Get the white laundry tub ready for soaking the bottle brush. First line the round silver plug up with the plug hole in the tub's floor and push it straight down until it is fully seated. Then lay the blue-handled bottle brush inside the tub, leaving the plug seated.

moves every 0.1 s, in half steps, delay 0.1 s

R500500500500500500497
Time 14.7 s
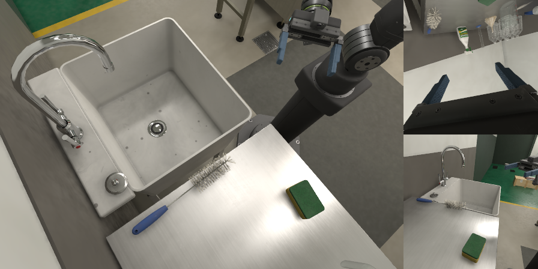C568 R567607338476518405597499476110

R488506495505498496500
R470516489512496492492
R445528482520496490500
R430538478528496490490
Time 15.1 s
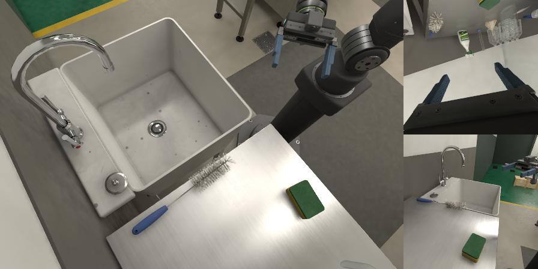C568 R563609337479524405597497477102

R416544473534496489500
R407546471537498492494
R405546472536502494500
R405546472535504499494
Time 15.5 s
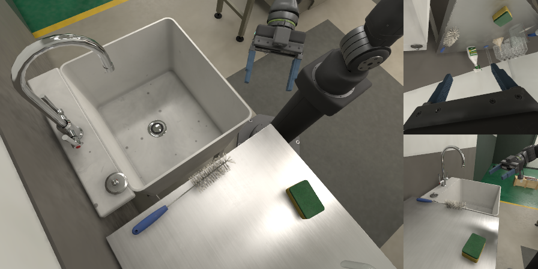C568 R545618331483548414598496479091

R403546472534506501500
R401546471530506502495
R405542470525508501500
R400544467523510502494
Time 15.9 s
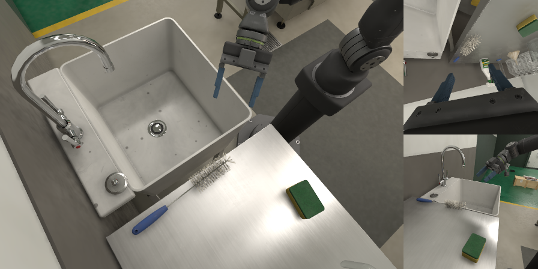C568 R525627324480566427597501475080

R406542468521510501500
R403546464518510499494
R407542463514510498500
R405542462512512499495
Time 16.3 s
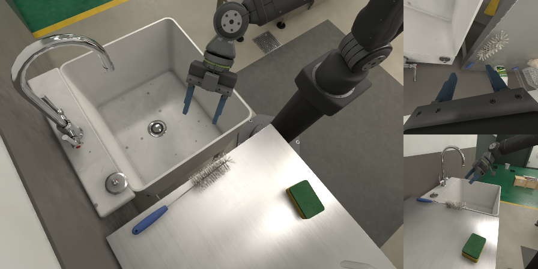C568 R505636317476576439595505469068

R406542461508512498500
R408544459507512496494
R410542460505514495500
R407544457502514493494
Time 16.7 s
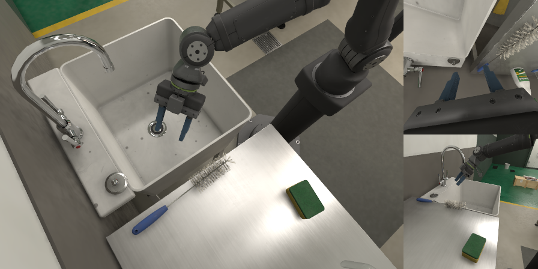C568 R488644310474580445593505463057

R412542458500514494500
R409544456501516496495
R412540458501516496500
R412540458499516498500
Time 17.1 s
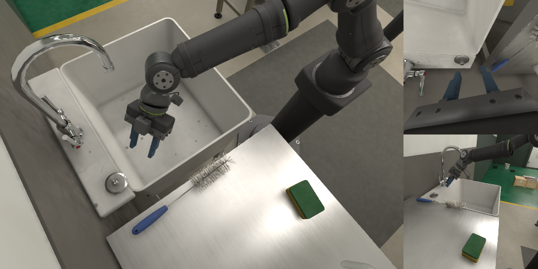C568 R467654299472582450588501452046

R430532465500512500500
R449524474498510501500
R469512486
R486504495498502501497
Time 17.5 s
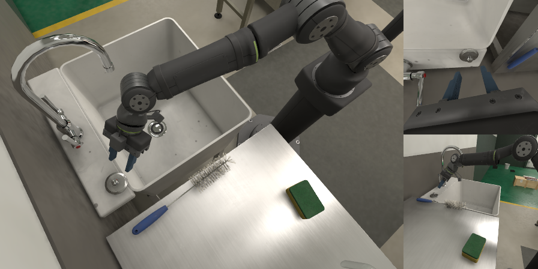C568 R454661293469582452584500445046

R496500499500500500497
hold
R500500500500500500497
R500500500
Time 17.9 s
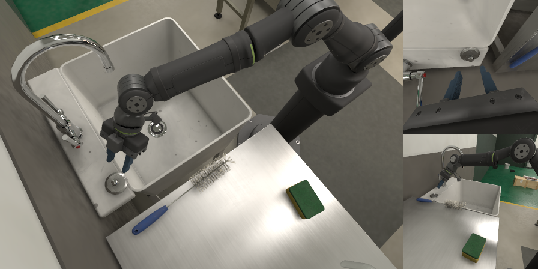C568 R453661292469582452583500445043

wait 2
R493518489
R486536479
R481556470
R479554468501502502500
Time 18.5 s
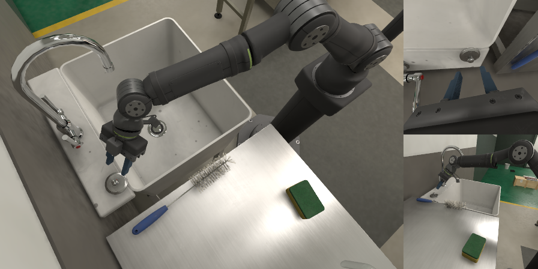C568 R451665290469582452583499445043

R481552470
R485540475
R487530483
R490526486
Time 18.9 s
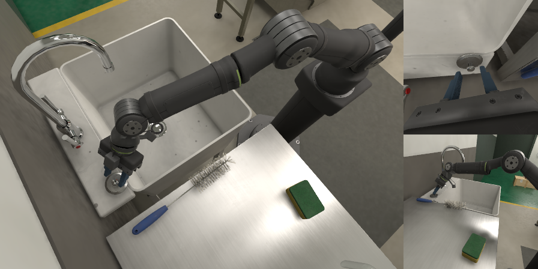C568 R448675284468582453583500444043

R494516491
hold
hold
R500500500500500500460
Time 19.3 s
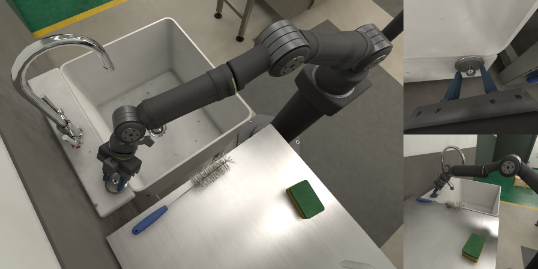C568 R446678282468582453583500444043

R500500500500500500460
R500500500500500500460
R500500500500500500469
hold
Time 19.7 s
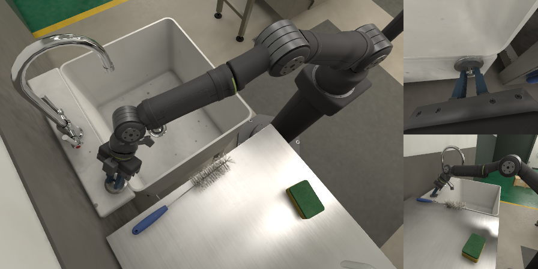C568 R446678282468582453583500444019

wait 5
R506490507
R511478516
R514466529500504500500
R518466543498508501500
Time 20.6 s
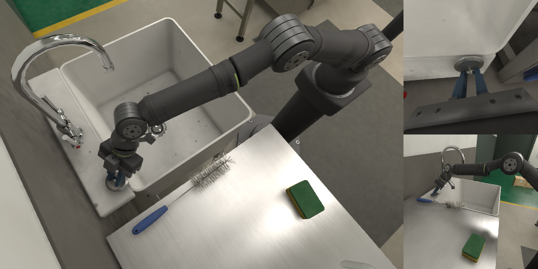C568 R448675284468582453583500444019

R524472564496516501500
R528484586494526502500
R529494598495532504500
R528502604493534506500
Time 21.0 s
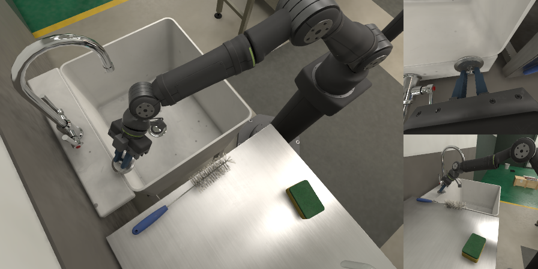C568 R452671299460580455574499433019

R524520595489534505500
R520540588486534504500
R515560579486536502500
R512572575487536499500
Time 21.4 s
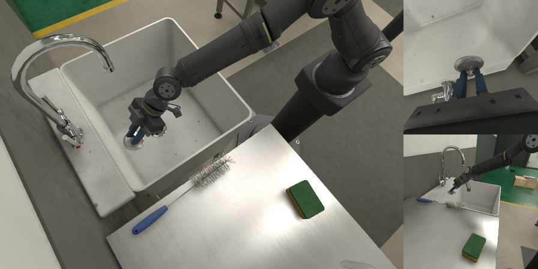C568 R457676319447575460555495417019

R508580568491536498500
R508586566494536500500
R507594562496538499500
R504594561497538497500
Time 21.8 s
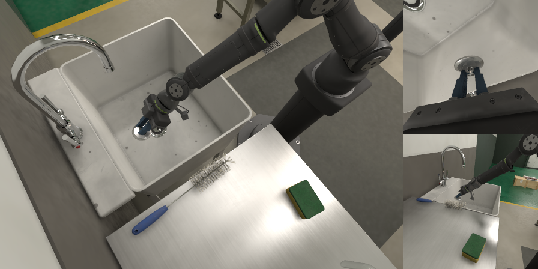C568 R459693333438573470532489406019

R506598559501538496500
R505596557503536495500
R507600554507536494500
R507598556508536492500
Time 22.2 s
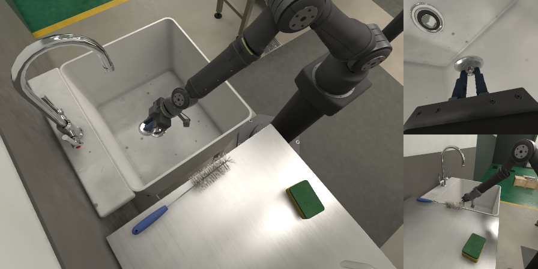C568 R459713345434574488505488401019

R508596554509536489500
R507592554509536489500
R509588547508534490500
R508576543506530492500
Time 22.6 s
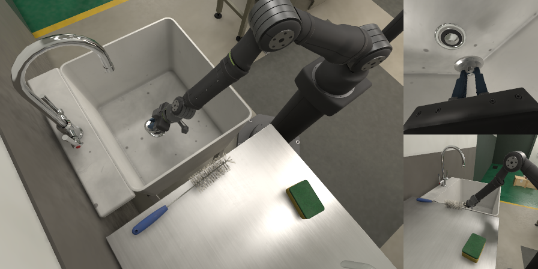C568 R461733356440579509479495402019

R505562534506524492500
R502542524505516495500
R502524514501510496500
R502510506
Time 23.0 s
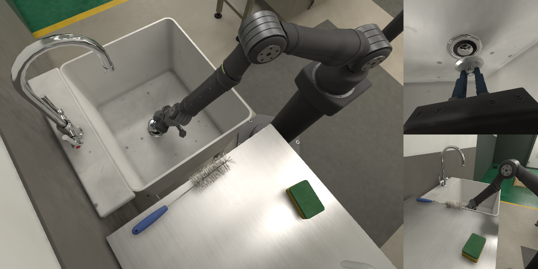C568 R462745363446582521464500407019

R500500500500502500500
hold
R500500500
hold
R500502500
R502516499
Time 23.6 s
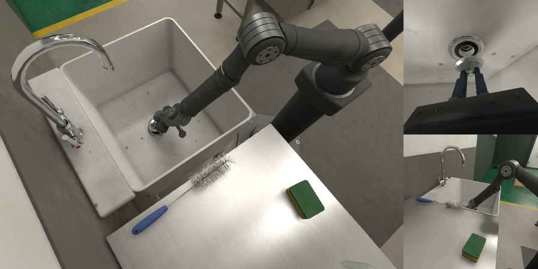C568 R462746363447582521463500407019

R502532499500498500500
R502538499
R500532500
R500528500
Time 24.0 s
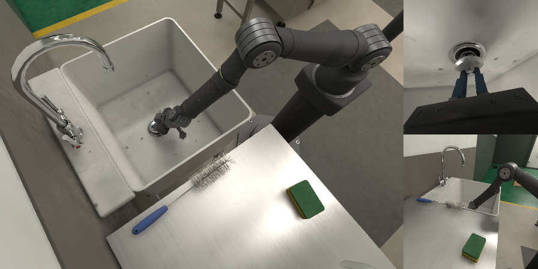C568 R462751363446582521464500407019

R500526500
R498522501
R496520501
R496516501
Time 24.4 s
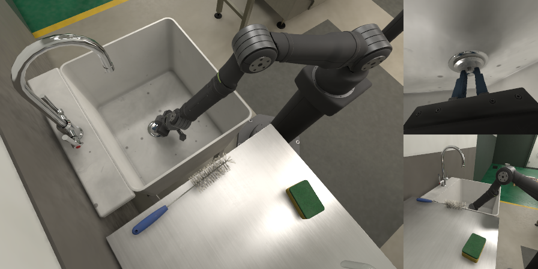C568 R462756363446582521464500407019

hold
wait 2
R500506500
R500502500499500498510
R500500500499500498505
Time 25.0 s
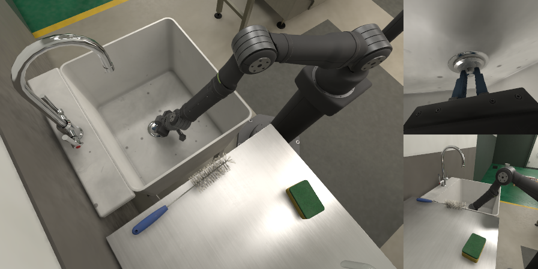C568 R462756363446582521463500407019

hold
hold
hold
hold
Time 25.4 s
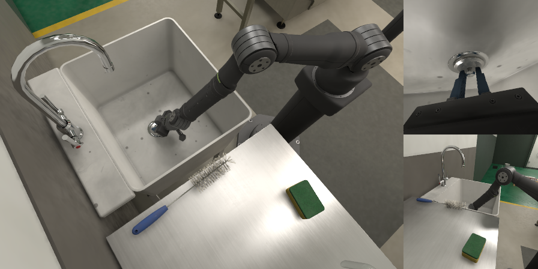C568 R462756363447582521463500407024

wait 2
R500478500500500500508
R502454499500498500516
R502432491504486501500
R504426484508476500500
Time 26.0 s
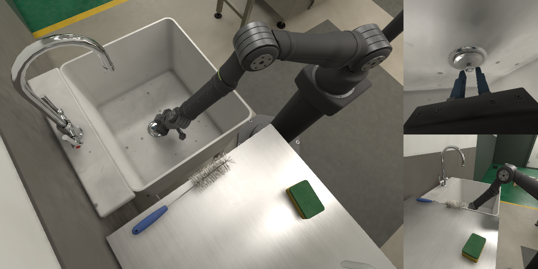C568 R462752363447582521464500407029

R506436478510468499500
R506452478512464499500
R508462475513460501500
R508462475513460501500
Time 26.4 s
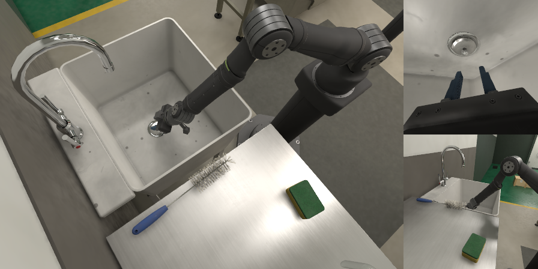C568 R463739359443581515484507401040

R508462475513462501500
R508460475513462501500
R510462475513460501500
R508462475513462501503
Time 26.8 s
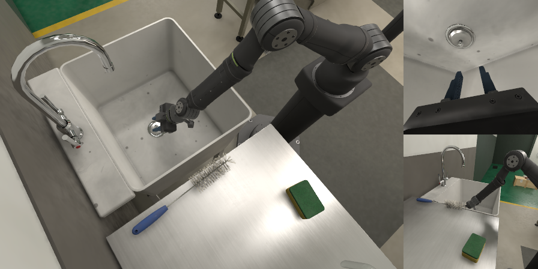C568 R465731354439579506512516402040

R507462473513462501500
R509462473513462503500
R510462475511462503500
R510460475513460503500
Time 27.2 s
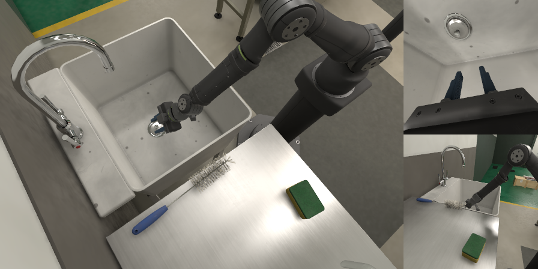C568 R467723349438579496538526411040

R508460475513462503500
R510464475513462503500
R507470479511470503500
R506476484509476502500
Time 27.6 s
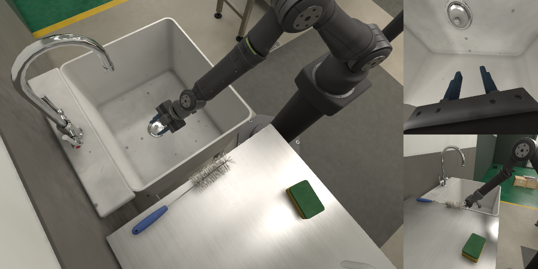C568 R469715343439578486560534428043

R505480486507480502500
R505480486507480502500
R505474482510474506500
R508466477512468505500
